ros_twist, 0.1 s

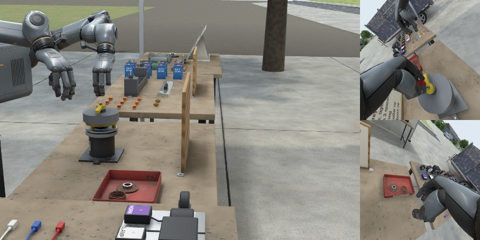R 604 -265 292, 1 1 -100, 93 -37 1, 33, tips 17 22 123, 26 71 124, 6 71 124, -13 40 67. L 553 2 245, 0 -1 -100, -46 89 -1, 13, tips 17 -31 124, 25 -61 125, 6 -60 124, -14 -43 56. Base. Camera 1490 -1343 591, -40 87 -27, 91 42 1

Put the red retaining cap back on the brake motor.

right_twist: {linear: {x: 0.000, y: 0.000, z: 0.000}, angular: {x: 0.00, y: 0.00, z: 0.00}}
right_gripper: {position: 0.033}
right_thumb: {thumb_x: 0.000, thumb_y: 0.000, thumb_z: 0.000}
right_index: {index_x: 0.000, index_y: 0.000, index_z: 0.000}
right_middle: {middle_x: 0.000, middle_y: 0.000, middle_z: 0.000}
right_ring: {ring_x: 0.000, ring_y: 0.000, ring_z: 0.000}
left_twist: {linear: {x: 0.002, y: 0.010, z: -0.078}, angular: {x: -0.01, y: 0.11, z: -0.01}}
left_gripper: {position: 0.000}
left_thumb: {thumb_x: 0.000, thumb_y: 0.000, thumb_z: 0.000}
left_index: {index_x: 0.000, index_y: 0.000, index_z: 0.000}
left_middle: {middle_x: 0.000, middle_y: 0.000, middle_z: 0.000}
left_ring: {ring_x: 0.000, ring_y: 0.000, ring_z: 0.000}
cmd_vel: {linear: {x: 0.000, y: 0.000}, angular: {z: 0.00}}
